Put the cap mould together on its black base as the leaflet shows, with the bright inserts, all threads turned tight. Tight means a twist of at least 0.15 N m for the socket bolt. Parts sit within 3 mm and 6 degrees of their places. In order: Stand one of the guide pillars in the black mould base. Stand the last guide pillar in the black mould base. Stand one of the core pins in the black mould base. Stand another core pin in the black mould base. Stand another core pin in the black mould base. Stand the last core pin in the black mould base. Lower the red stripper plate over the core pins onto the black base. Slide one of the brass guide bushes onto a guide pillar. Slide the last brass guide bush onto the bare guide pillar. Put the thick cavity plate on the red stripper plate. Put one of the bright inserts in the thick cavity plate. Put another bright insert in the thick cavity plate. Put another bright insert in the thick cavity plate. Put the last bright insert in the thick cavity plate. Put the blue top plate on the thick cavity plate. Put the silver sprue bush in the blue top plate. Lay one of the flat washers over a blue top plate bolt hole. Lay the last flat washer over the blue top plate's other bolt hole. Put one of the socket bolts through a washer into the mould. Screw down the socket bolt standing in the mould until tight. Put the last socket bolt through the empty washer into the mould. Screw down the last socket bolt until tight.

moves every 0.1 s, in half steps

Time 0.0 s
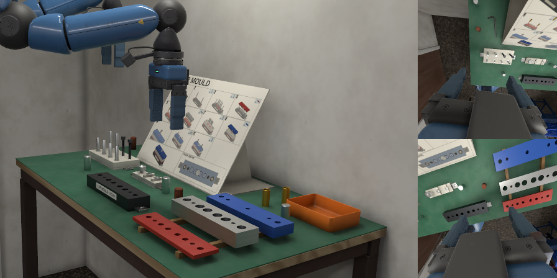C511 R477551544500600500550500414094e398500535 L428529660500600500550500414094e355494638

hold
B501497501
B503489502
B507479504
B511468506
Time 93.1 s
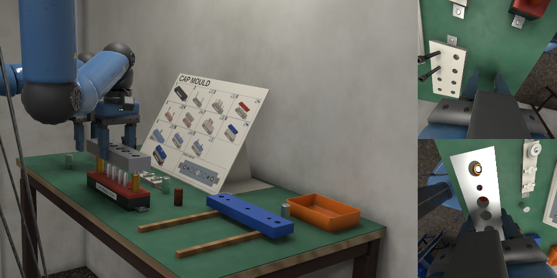C511 R447576562500600500581500559056e431530485 L418585617500600500425500433038e359529563

R500504500
R498506499
R498508499
R500510500
R500506500
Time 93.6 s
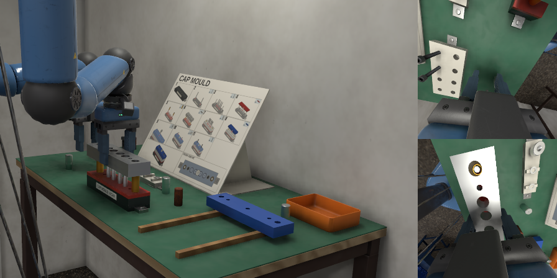C511 R447579562500600500581500558056e431530484 L418585617500600500425500433038e359529563

R500502500
hold
hold
hold
R498502499 L472488501
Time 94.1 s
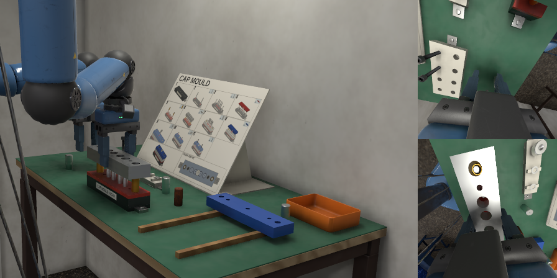C511 R448580562500600500581500558056e431530484 L417585617500600500425500434038e359529563

R498512499 L444480504
R499524497 L437488504
R499530497 L446498502
R500524500 L468510501
R500516500 L489518500
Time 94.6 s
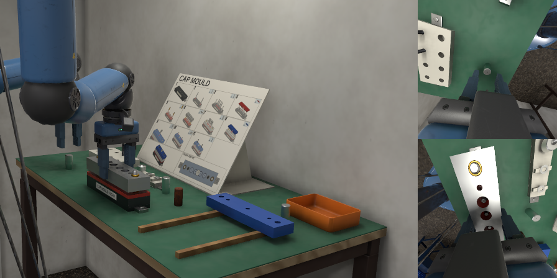C511 R447588562500600500581500558056e431530484 L405584618501600500425501433038e355527555

R500508500 L500512500
R500506500497500501510
L500500500
R499500497500500500500
hold
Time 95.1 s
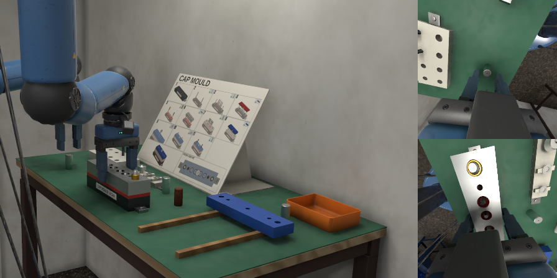C511 R447589562500600500581500558066e431530484 L405585618500600500425500433038e355527555

hold
R500500500
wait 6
R500498500
R500492500
R500482500
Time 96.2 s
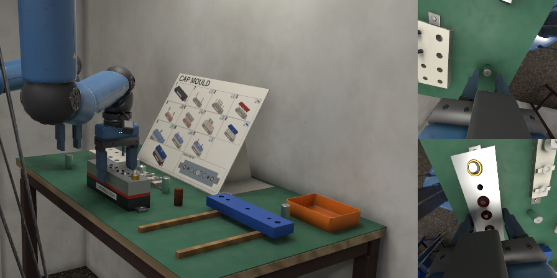C511 R447589562500600500581500558066e431530484 L405585618500600500425500433038e355527555

R500466500
R504452499
R524450491500502500500
R551454482500502500472
R573466473500502500500
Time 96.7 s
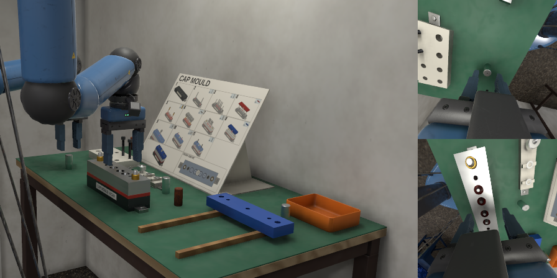C511 R453577560500600500582500558066e431530484 L405585618500600500425500433038e355527555

R590478468500504500500
R595488465
R597492466499502497500
R597496466499502497500
R599498467499502497500
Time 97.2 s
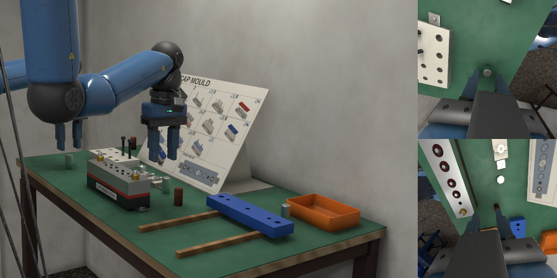C511 R478573551499600500583500556038e433530487 L405585618500600500425500433038e355527555

R599502467498502499500
R599502467499502497500
R597504464499502497500
R597506464
R599508467501504498500
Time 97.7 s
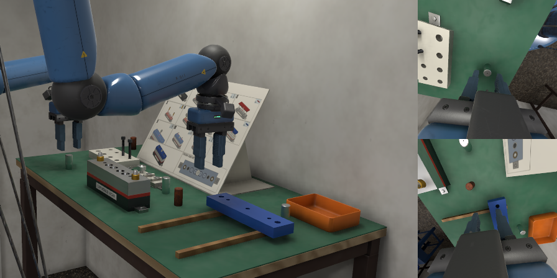C511 R505574542499600500584501554038e443528493 L405585618500600500425500433038e355527555

R599508467
R597510466498502499500
R599512467498502499500
R598516468501502498500
R593520469501504498500
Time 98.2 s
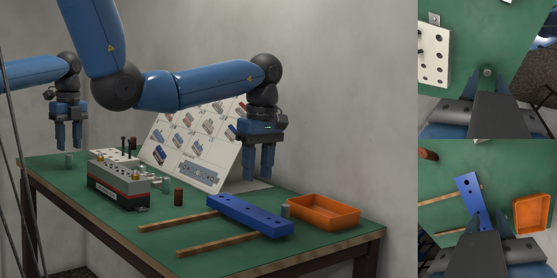C511 R531578532499600500586501552038e460524498 L405585618500600500425500433038e355527555

R579524473
R563528477499502497500
R536528489
R511524498
R500514500
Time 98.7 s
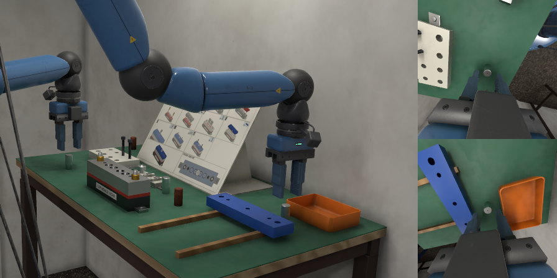C511 R545585528500600500587500550038e470519499 L405585618500600500425500433038e355527555

hold
hold
hold
L500512500
L500524500499498502500
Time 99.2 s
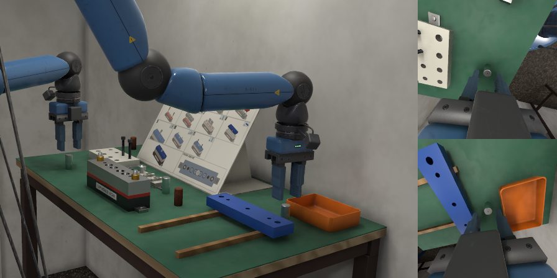C511 R545585528500600500587500550038e470519499 L405586618500600500425500433038e355527555

L500528500
L500524500500500500500
L498516499
L498510499
hold
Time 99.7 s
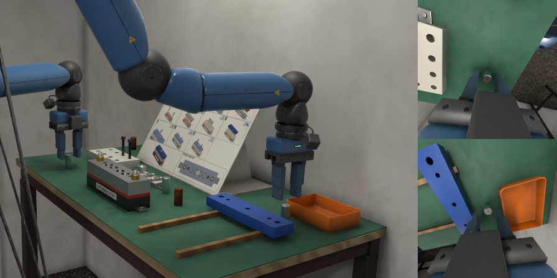C511 R545585528500600500587500550038e470519499 L405592618500600500426500433038e356527556

hold
L500498500500500500462
hold
L500500500
hold
hold
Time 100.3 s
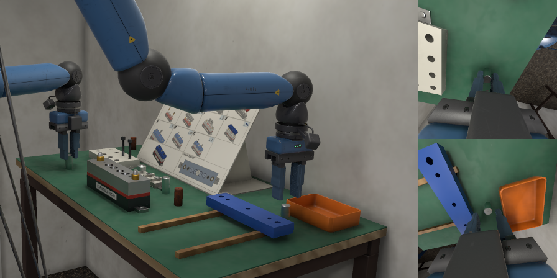C511 R545585528500600500587500550038e470519499 L405592618500600500426500433019e356527556

hold
L500498500
L500494500
L500488500
L500476500
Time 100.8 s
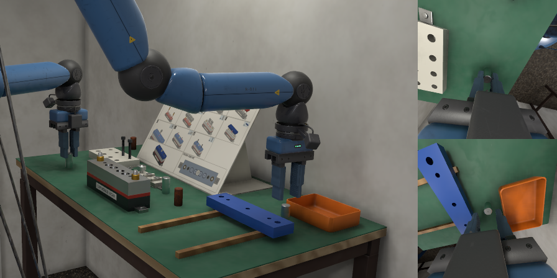C511 R545585528500600500587500550038e470519499 L405590618500600500426500433019e356527556

L500466500
L500452500
L503442497
L516440478500502500500
L532444456500504500500
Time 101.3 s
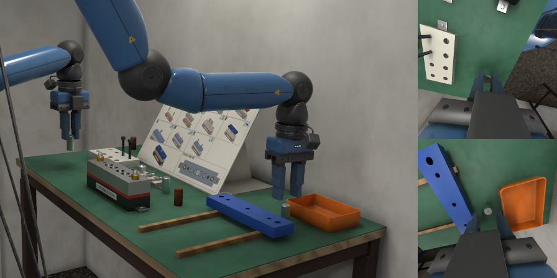C511 R545585528500600500587500550038e470519499 L407576615500600501425500434019e355527556

L547454438498506499500
L558466425
L563476418498504499500
L565484417498506499500
L565488417
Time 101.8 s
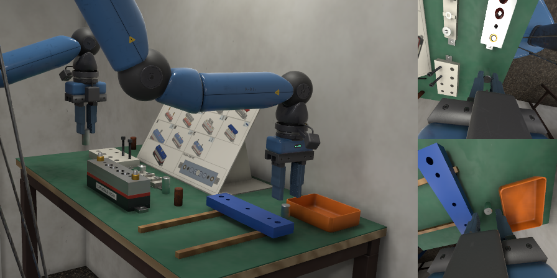C511 R545585528500600500587500550038e470519499 L423569594499600500422500437019e351528563

L566492415498504499500
L566498415499506497500
L563506416498506499500
L555516428498504499500
L543524445498504499500
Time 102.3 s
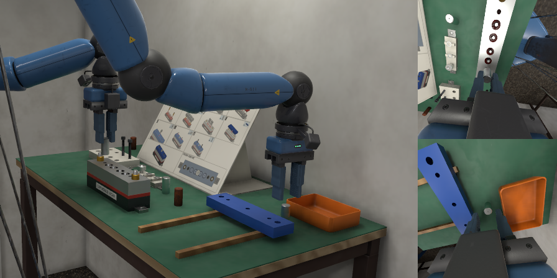C511 R545585528500600500587500550038e470519499 L439570573500600500419500441019e361529571

L523524470
L508520490
hold
hold
L500500500
hold
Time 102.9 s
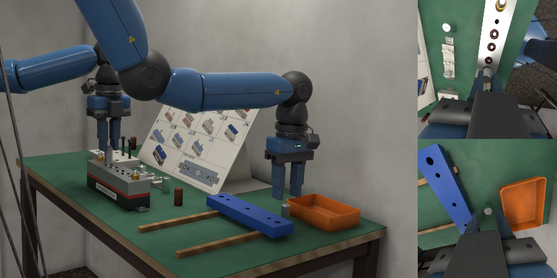C511 R545585528500600500587500550038e470519499 L441574571500600500419500441019e362529571

hold
L499502502502500501500
L501504503
L502508501
L500512500
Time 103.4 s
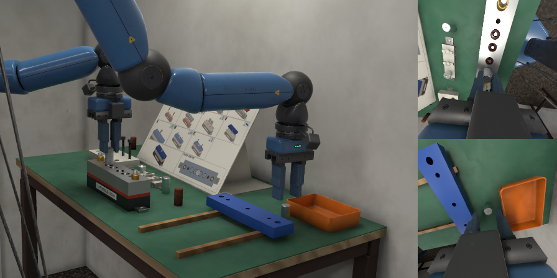C511 R545585528500600500587500550038e470519499 L441575571500600500419500441019e363530571

L498510499
L500506500
hold
L500500500
hold
hold
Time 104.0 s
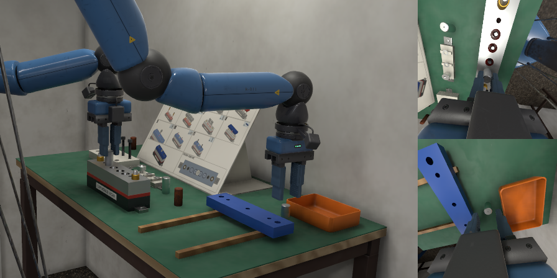C511 R545585528500600500587500550038e470519499 L441576571500600500419500441019e362529571

R499512502 L500508500
R501526503 L500516500
R501528503 L500516500
R502522501502502501500 L500516500
R500516500 L500516500
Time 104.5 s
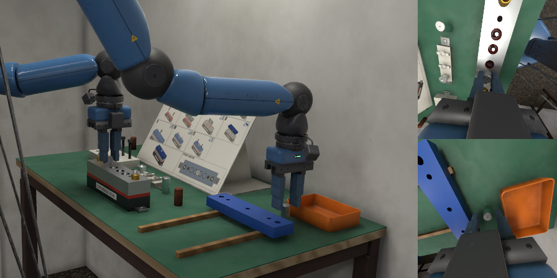C511 R545591528500600500587500549038e471519499 L441581571500600500419500441019e362529571

R500510500500500500462 L500514500
L500510500
L500506500500500500510
L500502500500500500509
L500502500
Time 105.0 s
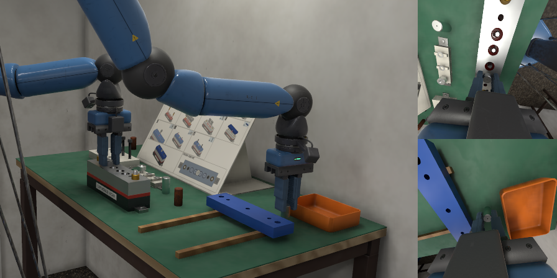C511 R545592528500600500587500550019e472519500 L441583571500600500419500441029e362529571

hold
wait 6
R500498500 L500498500
R500494500 L500494500
R500486500 L500488500
R500476500 L500480500
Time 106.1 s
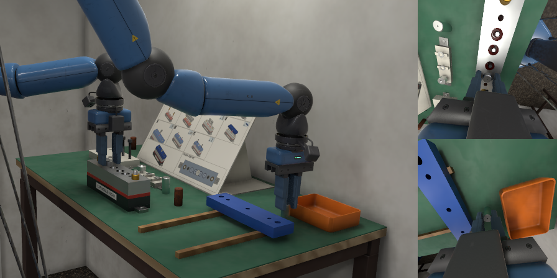C511 R545591528500600500587500550019e471519499 L441582571500600500419500441028e362529571

R500466500 L499474502501498498500
R500452500 L500474519499486496500
R496444501 L499478540499472491510
R472444507500498500500 L497484563500464489500
R443450516 L498488580500464489500
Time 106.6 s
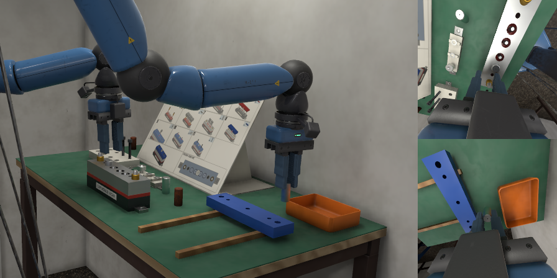C511 R543578529500600500587500550019e468520499 L441576579505600500431504428028e360529570

R420462523499496502500 L498490590500464489500
R407472525499496502500 L498492597501464490500
R400480526 L500494602501464490500
R399484528500498500500 L503496607501464490500
R399488528499496502500 L505498608501466490500
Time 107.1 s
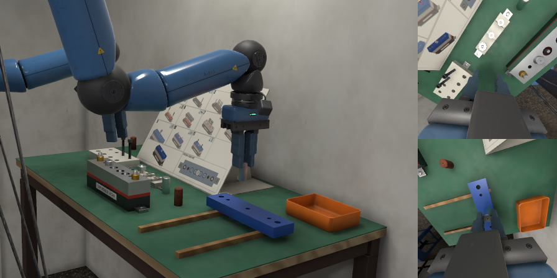C511 R518570536501600500585499552019e450527495 L441574606515599503460509409038e363529568

R397490528 L506498610501466490500
R397492528501498503500 L508498611501464490500
R397494528502496501500 L510500610501464490500
R399496528 L515500609501466490500
R397498528499498502500 L517500610500466489500
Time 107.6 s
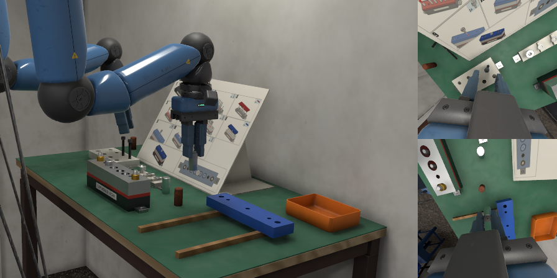C511 R491568543501600500584499555019e435529488 L444574636522597509492511401038e373529576

R397500528499496502500 L519502610500466489500
R396502530 L521502611501466490500
R396504530502498501500 L523502610501464490500
R402508527501496503500 L524504608501464490500
R414516523499496502500 L526506607501466490500
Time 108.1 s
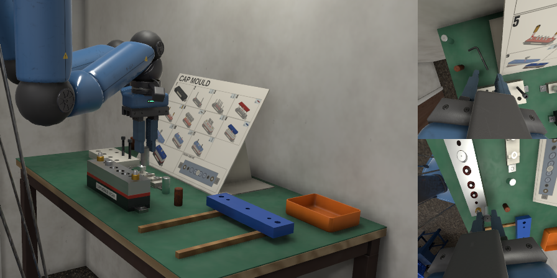C511 R463569551501600500582500558019e430530481 L449575666528595516526509404038e384525593

R434522519 L529506605500464489500
R463524510 L530506602500464489500
R488520504 L532508598501464490500
R497512501 L530512591501464490500
L528514584500464489500
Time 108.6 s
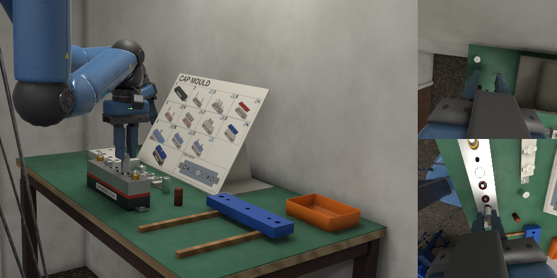C511 R454573553500600500581500558019e429529479 L457577693530592526557505418038e395515612

R499500497500498500500 L523518567500464489500
L516520550501466490500
R500500500 L510522525502480494500
L504520506501494498500
L501512498
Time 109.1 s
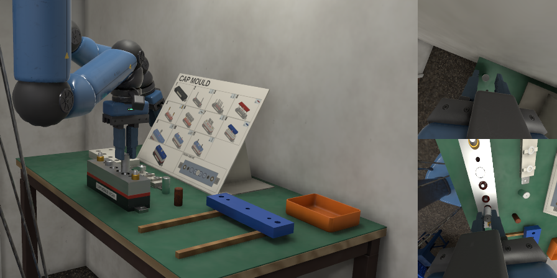C511 R454574553500600500581500559019e429529479 L460583704529590532574500433038e401507621

hold
hold
R500500500 L500500500
R499502502
R499508502
R500512500
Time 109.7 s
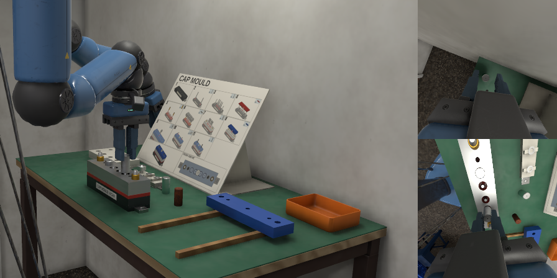C511 R454575553500600500581500559019e429529479 L460584704529590532574500433038e401507621

R500510500
R500506500
hold
hold
hold
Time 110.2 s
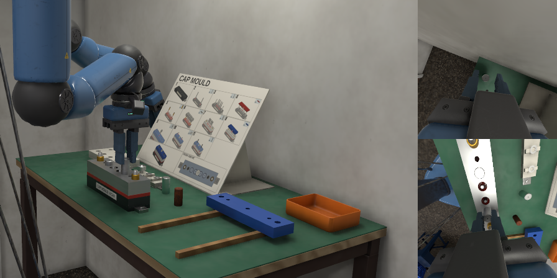C511 R454576553500600500581500559019e429529478 L460584704529590532574500433038e401507621

R500510500 L500514500
R500520500 L500526500
R500524500 L500528500
R500522500 L500524500
R500516500 L500516500
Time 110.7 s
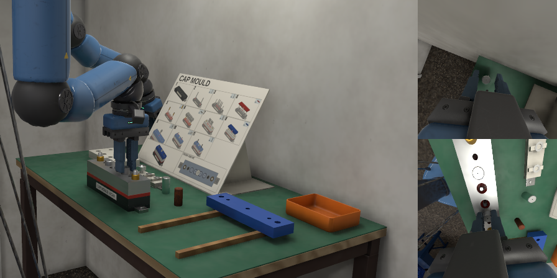C511 R454582554500600500581500559019e429529478 L460590704529590532574500433038e403503624

R499510497 L500508500
L498502499
R500500500
L500500500500498500500
R500500500500500500510 L500500500500498500462
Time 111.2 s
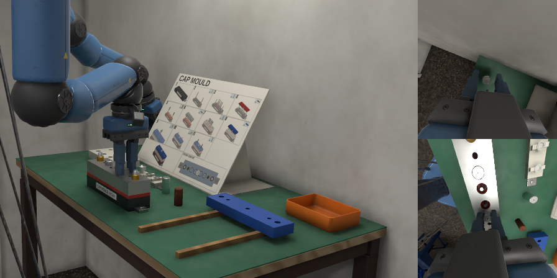C511 R454583553500600500581500559019e429529478 L460591704529590532575500433038e404502625

R500500500500500500509
hold
hold
hold
hold
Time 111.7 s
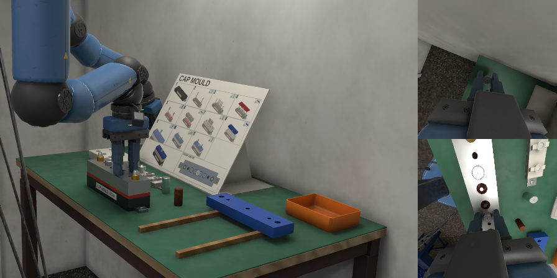C511 R454583553500600500581500559029e429529478 L460591704529590532575500433019e404502625

hold
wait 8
R500494500
R500488500 L500498500
R500482500 L500494500
R501476503 L500486500
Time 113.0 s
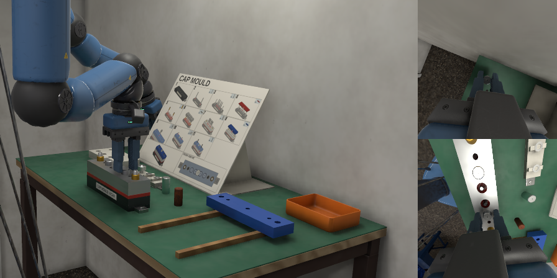C511 R454580553500600500581500559028e429529478 L460590704529590532575500433019e403503625

R515468512500504500500 L500476500
R533468526500506500510 L500466500
R551480541500506500500 L500454500
R563494550500508500500 L499444497500504500500
R568508553500508500500 L495448477500516500500
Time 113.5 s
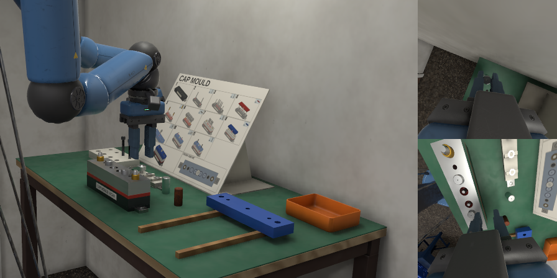C511 R464575562500600500584500555030e433529489 L460580704529590532574500433019e400508620

R564520552500508500500 L489458452500528500500
R551534541500506500500 L481466426500534500500
R535544527501506498500 L477472407500536500500
R517538512 L474480398500534500500
R503526503 L476484394498534499500
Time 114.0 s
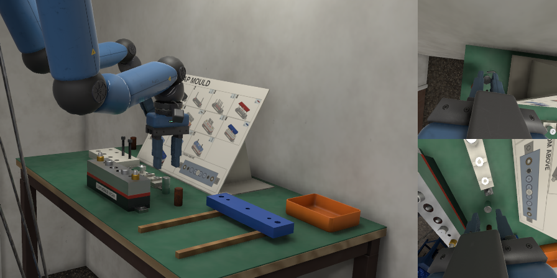C511 R477584571500600499587501550038e440528501 L455571684537590523551501414019e389521604

R500512500 L478488393498532499500
L479490395500532500500
L482492394500532500500
L482492394498530499500
L484492393498530499500
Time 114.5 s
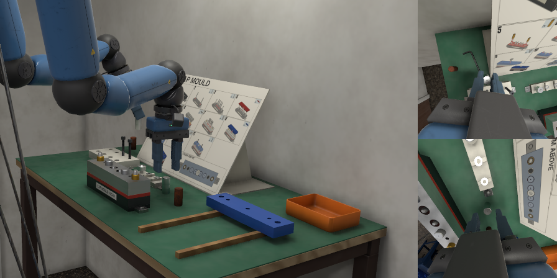C511 R477585572500600500587500550038e440528501 L449567655542590511524501403019e378528585

R498500499 L487494392498530499500
L490496390498530499500
L490496390500530500500
L491496391500530500500
L493498392498530499500
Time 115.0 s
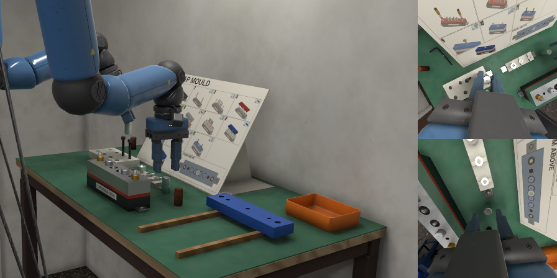C511 R476585571500600500587500550038e440528500 L446566626544590500497501400019e366530570

L496500391498530499500
L498500391498530499500
L500500392497532501500
L500500390499532502500
L502502391500532500500
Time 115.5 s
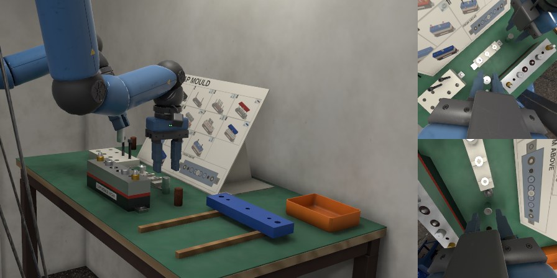C511 R476585571500600500587500550038e440528500 L445565596541590487469501405019e355528563

L504504391498532499500
L506508392498534499500
L507510396498536499500
L505516413498538499500
L502520433498534499500
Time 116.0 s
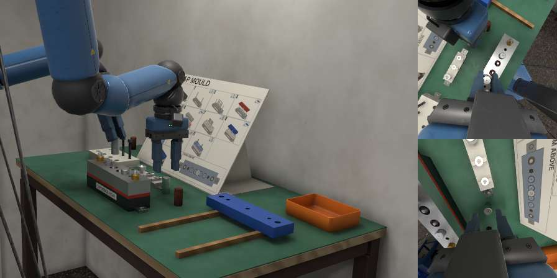C511 R476585571500600500587500550038e440528500 L446567569535590475440501420019e349528567

L502522463498522499500
L502522488
L501516498
L498508499
L500504500
